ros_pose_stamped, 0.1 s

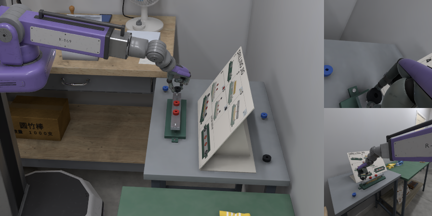R 657 -17 922, 0 0 -100, 88 47 0, 6, tips 15 28 122, 16 65 123, 7 33 70, -8 29 64, -17 31 56. Base. Camera 510 -1499 1844, 5 82 -57, 100 -5 1
pose: {position: {x: 0.6566, y: -0.0174, z: 0.9217}, orientation: {x: -0.513, y: -0.859, z: 0.002, w: 0.000}}
gripper: {position: 0.0061}
thumb: {thumb_x: 0.0154, thumb_y: 0.0275, thumb_z: 0.1220}
index: {index_x: 0.0158, index_y: 0.0646, index_z: 0.1226}
middle: {middle_x: 0.0070, middle_y: 0.0327, middle_z: 0.0703}
ring: {ring_x: -0.0077, ring_y: 0.0289, ring_z: 0.0638}
little: {little_x: -0.0171, little_y: 0.0313, little_z: 0.0561}
base: {forward: 0.0000, left: 0.0000, turn_left: 0.000}

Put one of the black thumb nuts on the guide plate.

pose: {position: {x: 0.6564, y: -0.0179, z: 0.9219}, orientation: {x: -0.505, y: -0.863, z: 0.000, w: 0.000}}
gripper: {position: 0.0000}
thumb: {thumb_x: 0.0172, thumb_y: 0.0478, thumb_z: 0.1153}
index: {index_x: 0.0185, index_y: 0.0461, index_z: 0.1175}
middle: {middle_x: 0.0070, middle_y: 0.0327, middle_z: 0.0702}
ring: {ring_x: -0.0078, ring_y: 0.0291, ring_z: 0.0629}
little: {little_x: -0.0167, little_y: 0.0313, little_z: 0.0565}
